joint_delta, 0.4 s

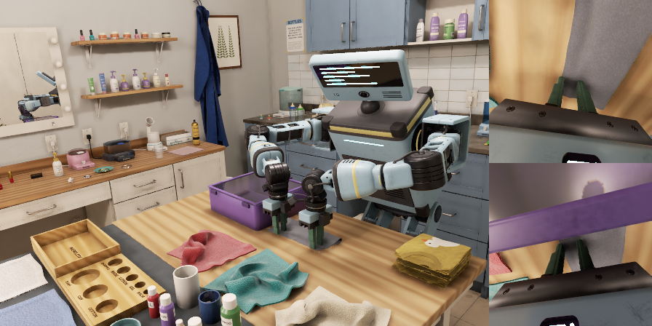R joints 122 22 -102 89 -88 79 -24, 538 -89 14, -1 0 -100, -100 0 1, 24. L joints 121 21 -101 90 91 -79 -21, 531 71 14, 0 0 -100, -100 0 0, 24. Torso joints 367. Base. Camera 1397 818 619, -60 -75 -27, -77 64 -7

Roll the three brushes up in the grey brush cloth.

R494498499494498497496500 L495499498497496504499500 B500500500
